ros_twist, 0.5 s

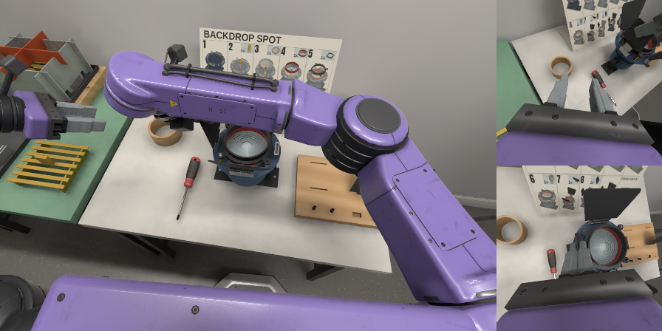R 484 132 1003, 48 -29 -82, -7 -95 30, 5. L 453 383 1013, 55 -53 -65, -69 -72 0, 42. Base. Head 4 59. Camera 118 6 1410, 51 4 -86, 8 -100 0

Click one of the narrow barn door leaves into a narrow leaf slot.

right_twist: {linear: {x: 0.001, y: 0.006, z: -0.006}, angular: {x: -0.10, y: 0.01, z: 0.00}}
right_gripper: {position: 0.000}
left_twist: {linear: {x: 0.000, y: 0.000, z: 0.000}, angular: {x: 0.00, y: 0.00, z: 0.00}}
left_gripper: {position: 0.042}
cmd_vel: {linear: {x: 0.000, y: 0.000}, angular: {z: 0.000}}
head: {pan: 0.00, tilt: 0.00}
